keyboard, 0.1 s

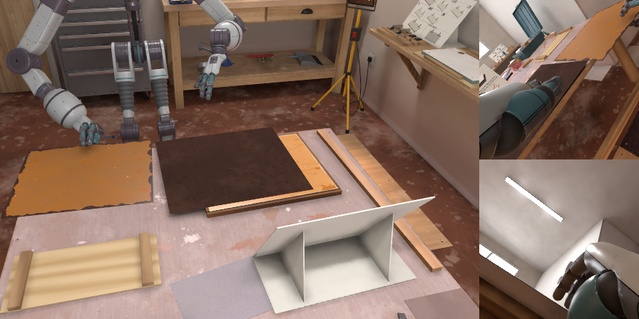R -585 912 1367, 18 18 -97, 4 -98 -17, 34, tips 22 31 153, 30 86 154, 6 85 155. L -101 815 1678, 10 98 -16, 22 13 97, 35, tips 72 -128 92, 37 -177 119, 7 -189 126. Base. Camera 1678, 1 57 82, 100 -2 0

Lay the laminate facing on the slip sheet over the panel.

R> x9 thumb 0 1 0 middle 0 -2 -1 L> x1
